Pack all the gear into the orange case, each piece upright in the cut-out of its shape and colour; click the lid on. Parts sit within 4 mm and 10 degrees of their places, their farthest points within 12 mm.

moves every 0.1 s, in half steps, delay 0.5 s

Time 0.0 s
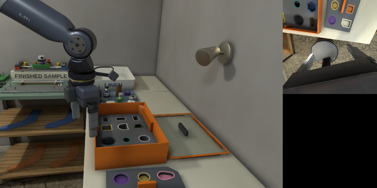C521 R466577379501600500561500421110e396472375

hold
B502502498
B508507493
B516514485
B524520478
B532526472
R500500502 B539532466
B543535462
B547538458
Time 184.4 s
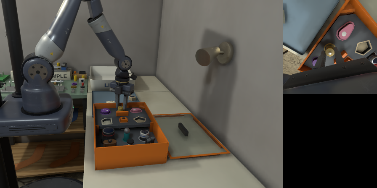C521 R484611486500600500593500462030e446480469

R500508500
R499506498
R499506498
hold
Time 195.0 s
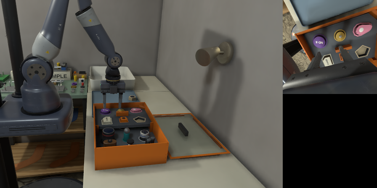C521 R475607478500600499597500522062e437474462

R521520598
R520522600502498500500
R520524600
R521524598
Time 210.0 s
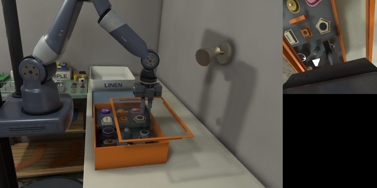C521 R510598449501600500598499522016e450480449

R496510499
R498502500
hold
hold
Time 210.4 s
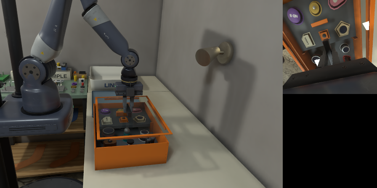C521 R493600452501600500598499522016e441475450

R498498500
R498502501
R496504501
R498504500
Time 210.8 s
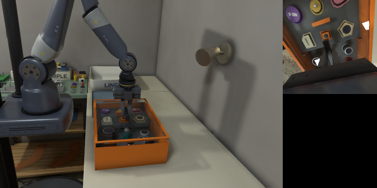C521 R492603451501600500598499522016e443476450

R500504500
R500506500
R498506500
R498504500
R498502500
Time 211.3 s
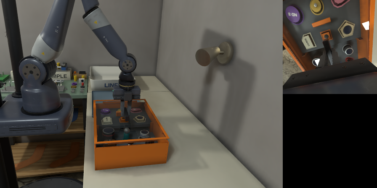C521 R492604452501600500598500522016e444476451

R498502500
hold
R498500500
hold
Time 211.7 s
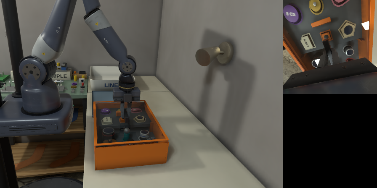C521 R492606452501600500598499522016e446477451

hold
R498508500
R498514500
R498520500
R498524500
R498526500
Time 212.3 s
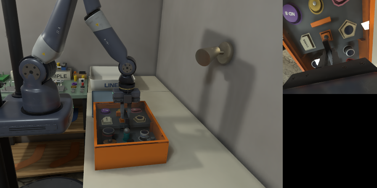C521 R492607452501600500598499522016e446477451

R498528500
R498528500
hold
hold
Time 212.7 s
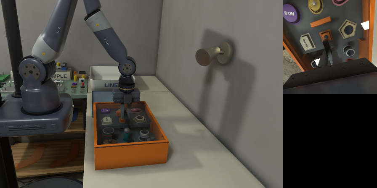C521 R492607452501600500598499522016e447478451

hold
hold
R498514500
R498504500
R498498500
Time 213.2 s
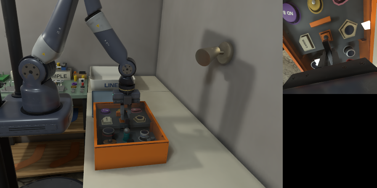C521 R492608452501600500598499522016e448478451

R498496500
R498494500
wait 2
R498496500
hold
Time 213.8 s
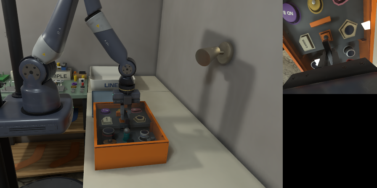C521 R492608452501600500598499522016e447478451

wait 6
R498498500500500500525
hold
hold
hold
hold
hold
R500498500500500500539
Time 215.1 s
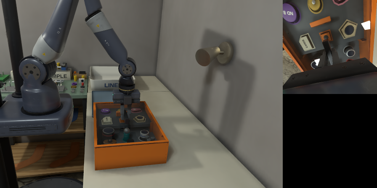C521 R492608452501600500598499522016e447478451

R500486500
R500470500
R499448498
R499432498
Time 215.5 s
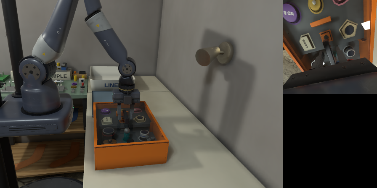C521 R492608452501600500598499522041e447478451

R500418500
R500416500
R500426500
R500440498
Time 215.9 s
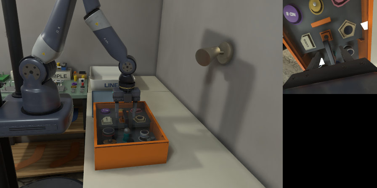C521 R492605452501600500598499522068e445476451

R500460500
R500474500
hold
hold
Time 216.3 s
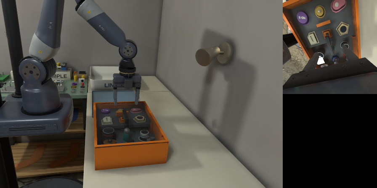C521 R491588452501600500598499522080e431471450

hold
hold
hold
R500500498
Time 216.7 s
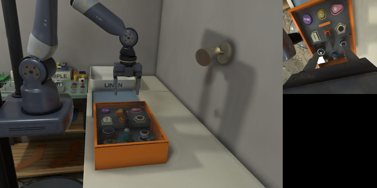C521 R491578452501600500598499522080e424469450

hold
hold
hold
hold
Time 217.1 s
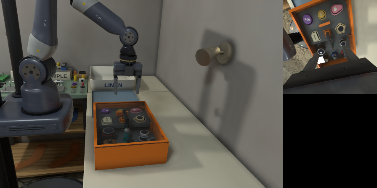C521 R492578452501600500598499522080e424469450

hold
hold
hold
hold
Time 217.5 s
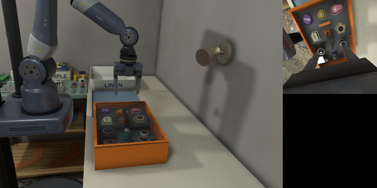C521 R492578452501600500598499522080e425469450

hold
hold
hold
hold
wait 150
done
